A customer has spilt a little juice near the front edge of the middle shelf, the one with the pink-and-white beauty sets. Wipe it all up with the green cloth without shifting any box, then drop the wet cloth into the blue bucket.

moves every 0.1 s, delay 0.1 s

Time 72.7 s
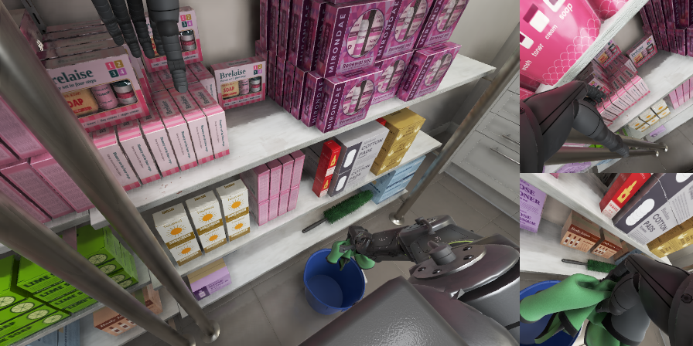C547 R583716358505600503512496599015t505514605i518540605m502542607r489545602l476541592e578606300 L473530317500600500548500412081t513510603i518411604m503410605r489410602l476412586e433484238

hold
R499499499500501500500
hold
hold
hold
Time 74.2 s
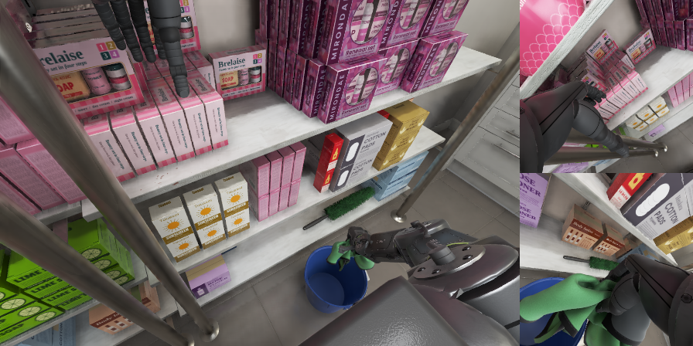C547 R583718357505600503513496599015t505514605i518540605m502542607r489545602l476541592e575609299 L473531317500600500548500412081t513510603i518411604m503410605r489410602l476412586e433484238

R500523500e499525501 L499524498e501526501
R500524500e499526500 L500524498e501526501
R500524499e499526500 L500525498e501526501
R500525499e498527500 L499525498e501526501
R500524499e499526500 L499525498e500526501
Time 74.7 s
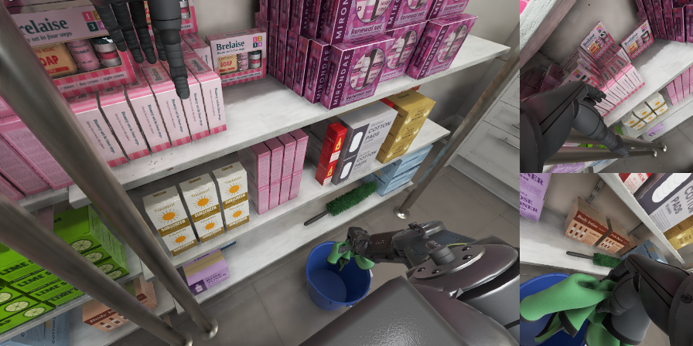C547 R583718358505600503513496599015t505514605i518540605m502542607r489545602l476541592e575608299 L473531317500600500548500412081t513510603i518411604m503410605r489410602l476412586e433483238

R500524499e499526500 L499525498e501526501
R500523499e500525500 L500524499e501526501
R500524499e498526500 L500525499e501525501
R500523500e499524501 L500523498e501525501
R500523500e500525501 L499524498e500525501
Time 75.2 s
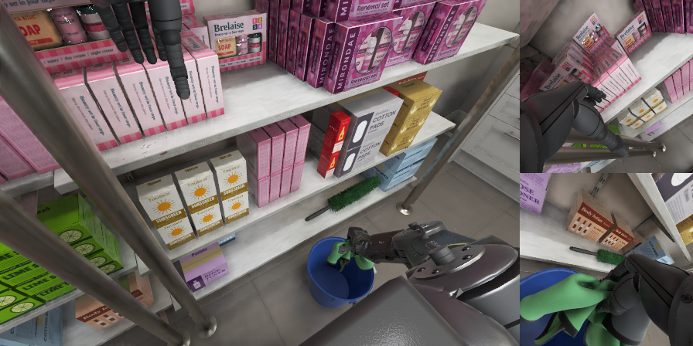C547 R583718358505600503513496599015t505514605i518540605m502542607r489545602l476541592e575608299 L473531317500600500548500412081t513510603i518411604m503410605r489410602l476412586e433483238

R500524500e499526500 L499524498e500526501
R500523499e502524501 L499523498e501526501
R500519499e508518504 L500519498e501526500
R500511499e508511504 L500512498e502519500
R500505499
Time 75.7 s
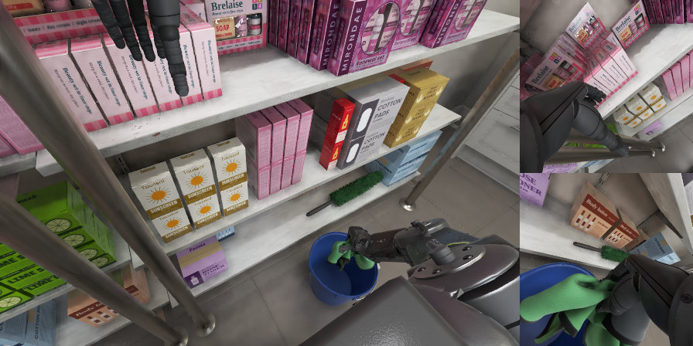C547 R584717358506600503513496599015t505514605i518540605m502542607r489545602l476541592e577607300 L473530316500600500548500412081t513510603i518411604m503410605r489410602l476412586e433483238

hold
hold
hold
hold
hold
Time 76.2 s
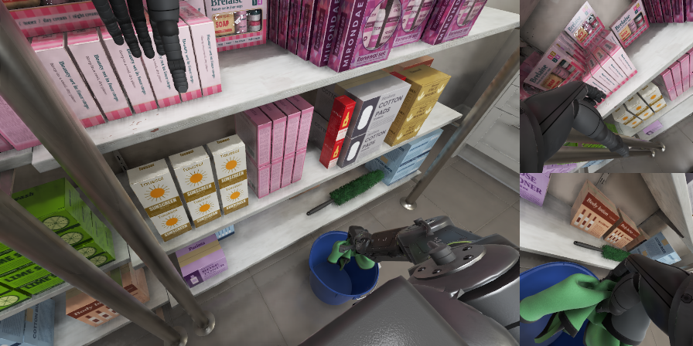C547 R583716358506600503513496599015t505514605i518540605m502542607r489545602l476541592e578607300 L473529317500600500548500412081t513510603i518411604m503410605r489410602l476412586e434484238

hold
L499500499
Rt511545483i497480489r502495498
Rt509537491i499493497m501498498r501504501l497508502
Rt507505502i501523504m500524502r499526503l495526502
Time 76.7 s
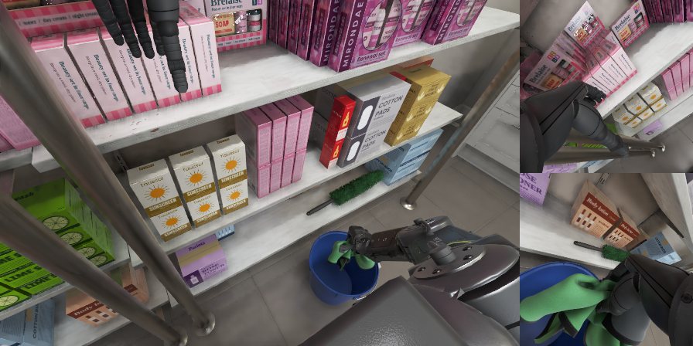C547 R583716358505600503513496599016t506513605i518541605m502543607r489547603l475542593e578607300 L473530317500600500548500412081t513510603i518411604m503410605r489410602l476412586e433484238

Rt507481500i500544500m500538500r500537501l500541495
Rt506474498i500538498m501537497r501531498l503532494
Rt503472495i498528495m502525496r502519497l505520493
Rt501488497i499513496m501512497r501511497l503508496
Rt500497499i499505498r500506498l501505497
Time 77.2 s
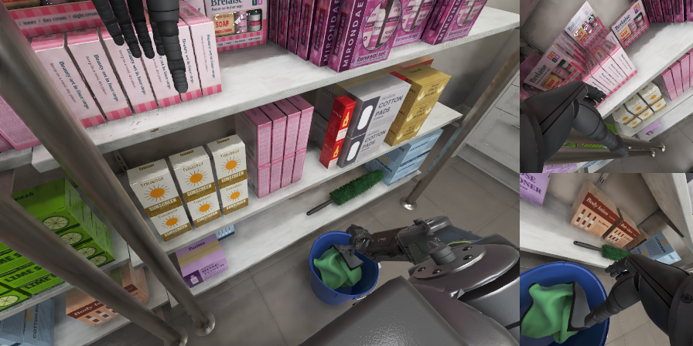C547 R584717358505600503513496599081t513489603i518586605m504588606r490586603l476584588e578607300 L473530317500600500548500412081t513510603i518411604m503410605r489410602l476412586e433484238

Rr499502499
Rl500502499
hold
hold
hold
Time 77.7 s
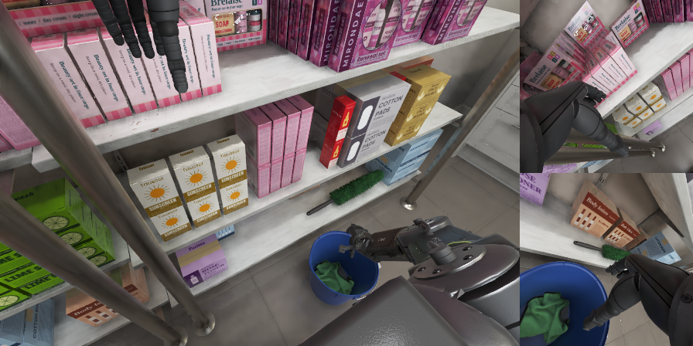C547 R583717358505600503513496599081t513489603i517586605m504590605r489590602l476588586e578607300 L473530317500600500548500412081t513510603i518411604m503410605r489410602l476412586e433484238

hold
hold
hold
hold
hold
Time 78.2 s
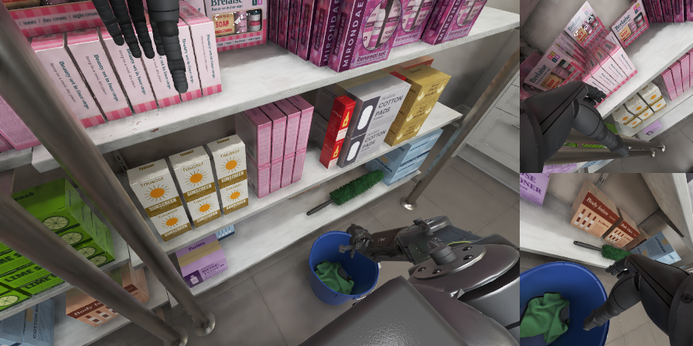C547 R583717358505600503513496599081t513489603i517586605m504590605r489590602l476588586e578607300 L473530317500600500548500412081t513510603i518411604m503410605r489410602l476412586e433484238

R500497499
R499488499
R499475498
R498459495
R496448490
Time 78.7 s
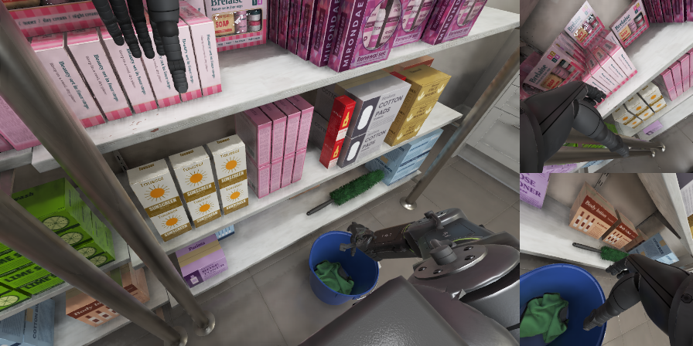C547 R583711358506600504513496599081t513489603i517586605m504590605r489590602l476588586e582603301 L473530317500600500548500412081t513510603i518411604m503410605r489410602l476412586e433484238

R494444484
R493446482
R493457482
R494468486
R496481491
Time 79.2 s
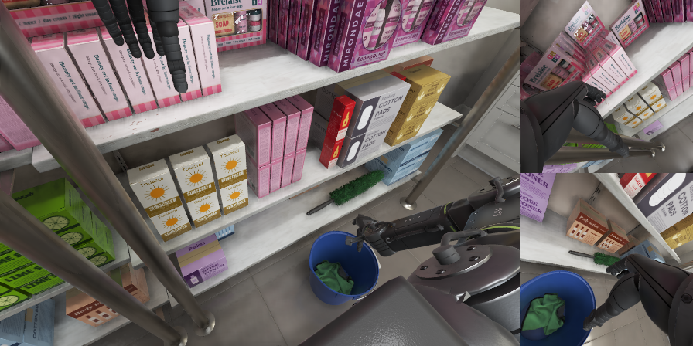C547 R580689351506600504514496599081t513489603i517586605m504590605r489590602l476588586e599579303 L473530317500600500548500412081t513510603i518411604m503410605r489410602l476412586e433484238

hold
R499497498
hold
hold
hold
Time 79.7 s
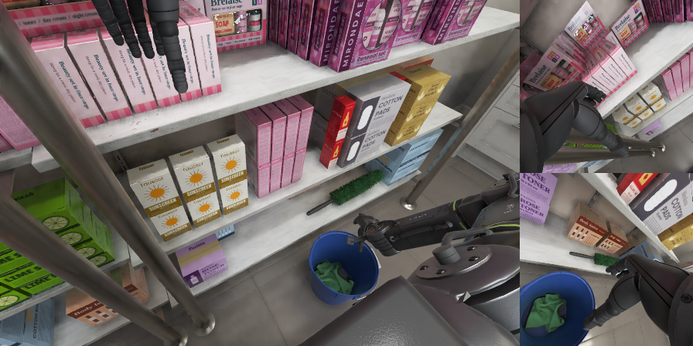C547 R580686350506600503513496599081t513489603i517586605m504590605r489590602l476588586e600577302 L473530317500600500548500412081t513510603i518411604m503410605r489410602l476412586e433484238

hold
hold
hold
hold
hold
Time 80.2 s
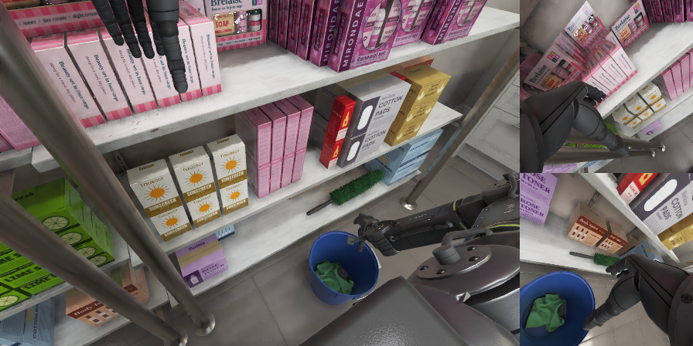C547 R580686350506600503513496599081t513489603i517586605m504590605r489590602l476588586e600577302 L473530317500600500548500412081t513510603i518411604m503410605r489410602l476412586e433484238

hold
hold
hold
hold
hold
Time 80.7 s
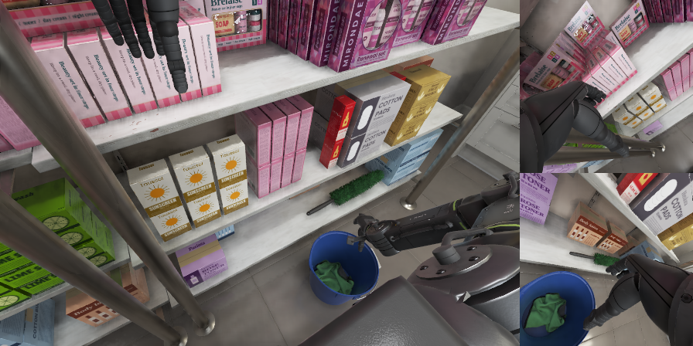C547 R580686350506600503513496599081t513489603i517586605m504590605r489590602l476588586e600577302 L473530317500600500548500412081t513510603i518411604m503410605r489410602l476412586e433484238

hold
hold
hold
hold
hold
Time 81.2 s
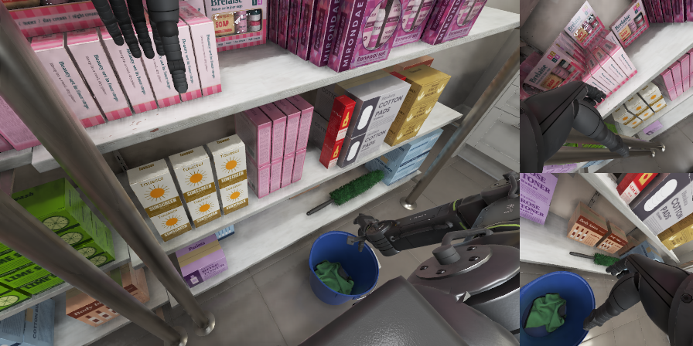C547 R580686350506600503513496599081t513489603i517586605m504590605r489590602l476588586e600577302 L473530317500600500548500412081t513510603i518411604m503410605r489410602l476412586e433484238

done
